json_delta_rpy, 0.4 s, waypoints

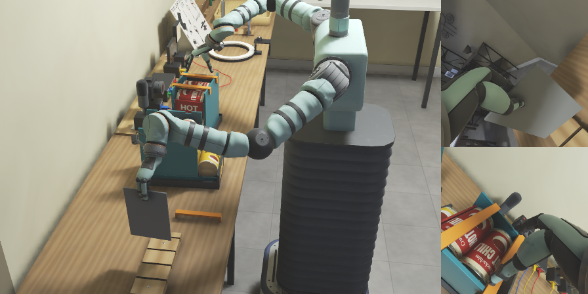R 527 -204 272, 0 0 -100, 100 0 0, 81, tips 13 -10 103, 18 89 104, 3 90 105. L 528 613 250, 0 10 -99, -9 -99 -10, 0, tips 13 -34 103, 18 -44 106, 4 -45 105. Base. Camera 129 1790 1177, 13 -84 -53, -99 -15 -1

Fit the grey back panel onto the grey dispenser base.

{"right": {"position": {"x": 0.3, "y": -0.8, "z": -0.3}, "rotation": {"roll": 0.1, "pitch": 0.0, "yaw": 0.0}}, "left": {"position": {"x": 67.8, "y": -113.7, "z": 70.1}, "rotation": {"roll": -3.9, "pitch": 1.0, "yaw": -20.0}, "thumb": {"thumb_x": 6.6, "thumb_y": -38.6, "thumb_z": -27.8}, "index": {"index_x": -2.9, "index_y": 29.4, "index_z": -19.4}, "middle": {"middle_x": 0.5, "middle_y": 16.1, "middle_z": -9.5}}}
